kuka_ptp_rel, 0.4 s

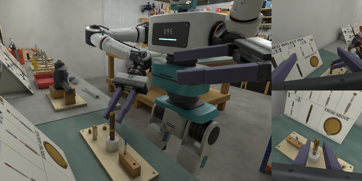R joints 88 9 -107 117 26 -77 -81, 463 91 129, 71 33 -62, 42 -91 0, 38. L joints 148 14 129 125 85 99 -150, 420 301 329, 67 -72 -18, -71 -69 14, 128. Torso joints 382. Base. Camera 702 522 385, -57 -76 -32, -80 59 4

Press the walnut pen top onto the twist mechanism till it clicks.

R: PTP_REL {A1 4.54, A2 1.95, A3 5.24, A4 12.53, A5 6.21, A6 -9.45, A7 2.26}
R: GRIP(60.1)
